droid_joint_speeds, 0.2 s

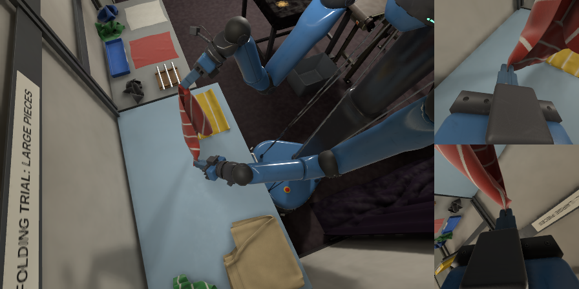R joints -3 24 135 -2 -106 -140, 586 -195 1293, 80 1 -60, 37 79 50, 3. L joints -13 12 86 36 -50 -65, 637 -17 1010, 61 -61 -51, -79 -52 -32, 3. Torso joints 797. Base. Camera 626 282 1826, -11 -39 -91, -94 34 -4

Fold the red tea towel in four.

[0.22, -0.04, -0.08, 0.41, 0.00, 0.06, 0.97, 0.19, -0.05, 0.32, -0.20, -0.39, -0.08, 1.00, 0.000, 0.000, 0.000, 0.00]
